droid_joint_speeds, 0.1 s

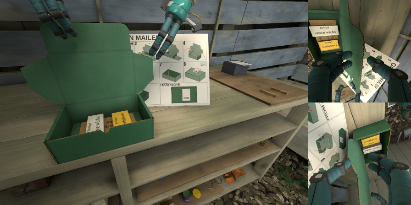R joints 77 55 -52 72 107 -80 -134, 575 -174 1003, 5 53 -85, -97 24 9, 36, tips 0 -27 146, 12 26 147, -12 26 147. L joints 84 35 -42 81 66 -91 -128, 602 46 1066, 37 -25 -90, 92 0 38, 30, tips 0 24 146, 12 -23 146, -12 -23 147. Torso joints 480. Base. Head -20 30. Camera 193 -31 1059, 81 -30 -50, -34 -94 0

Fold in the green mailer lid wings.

[0.22, -0.39, 0.07, -1.09, 0.10, -0.43, -1.29, 0.72, 0.000, 0.000, 0.000, 0.000, 0.000, 0.000, 0.000, 0.000, 0.000, 0.00, 0.00, 0.00, 0.00, 0.00, 0.00, 0.00, 0.76, 0.000, 0.000, 0.000, 0.000, 0.000, 0.000, 0.000, 0.000, 0.000, 0.000, 0.000, 0.000, 0.00, 0.00, 0.00]
